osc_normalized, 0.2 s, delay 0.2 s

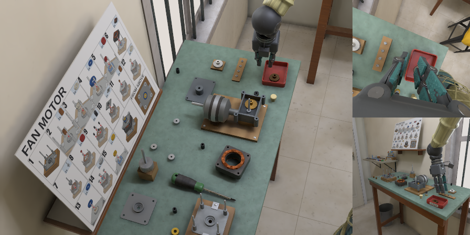R 647 -319 81, 2 -26 -97, -100 -9 1, 25. Camera 446 786 1278, 27 -53 -80, -93 -34 -9

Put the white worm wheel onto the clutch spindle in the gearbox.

[0.333, -0.015, -0.001, 0.011, -0.004, -0.036, 0.55]
